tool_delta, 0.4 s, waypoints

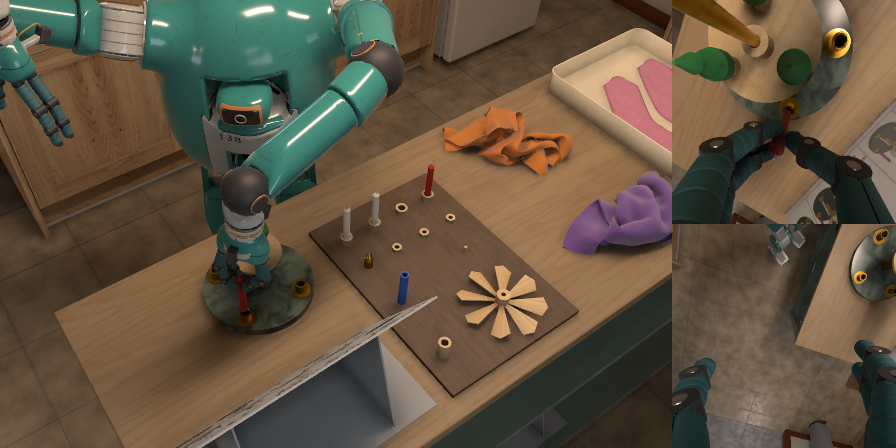R -492 746 901, 0 100 0, 84 0 -55, 126, tips 0 -75 146, 12 74 147, -12 74 147. L -159 985 751, -11 99 4, 90 12 -43, 1, tips 0 9 145, 12 -8 147, -12 -10 146. Base. Camera 1115, 0 74 67, 100 0 0

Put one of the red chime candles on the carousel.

R500500500 L501502511500500500499t500492496i500506498m500506498
